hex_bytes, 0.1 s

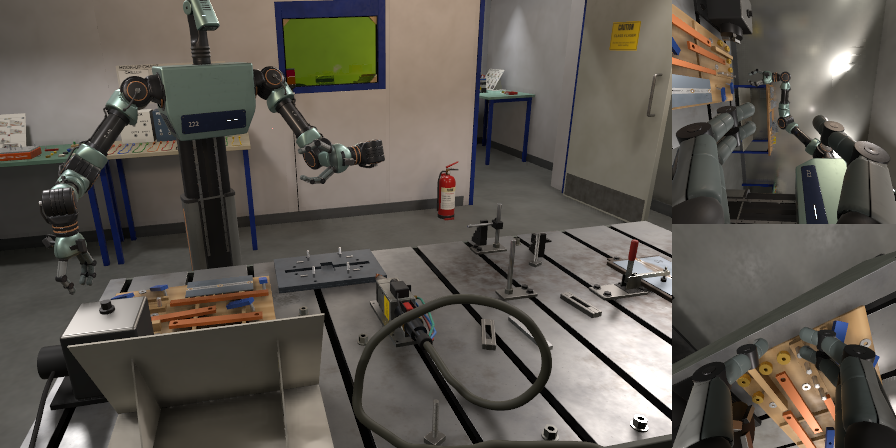R -722 588 1215, -1 100 1, 24 0 97, 34, tips 0 -26 146, 12 25 147, -12 25 147. L -106 337 1463, -90 4 -43, -7 -100 5, 64, tips 0 41 146, 12 -40 147, -12 -40 147. Base. Camera 707, -1 34 94, 100 4 0

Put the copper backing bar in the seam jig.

800800800800800800B968008008008008008008008008008007FF7FC8008008007E58008008008008008008008008007C18E78BD
